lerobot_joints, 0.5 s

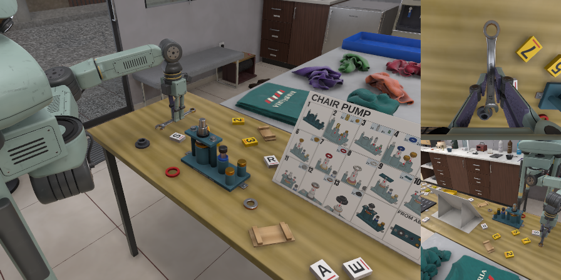R joints -72 100 83 92 79 97 -24, 714 226 66, -1 -1 -100, 5 -100 1, 16. Torso joints 579. Base. Camera 107 -588 598, 58 61 -54, 71 -70 -2
{"j1.pos": -71.7, "j2.pos": 99.7, "j3.pos": 82.7, "j4.pos": 91.6, "j5.pos": 79.3, "j6.pos": 97.2, "j7.pos": -24.3, "grip.pos": 13, "t1.pos": 579.2, "forward.pos": 0.0, "left.pos": 0.0, "turn_left.pos": 0.0}

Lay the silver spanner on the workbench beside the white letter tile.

{"j1.pos": -71.1, "j2.pos": 96.5, "j3.pos": 86.3, "j4.pos": 89.8, "j5.pos": 83.4, "j6.pos": 93.7, "j7.pos": -19.9, "grip.pos": 7, "t1.pos": 579.2, "forward.pos": 0.1, "left.pos": 0.1, "turn_left.pos": 0.0}
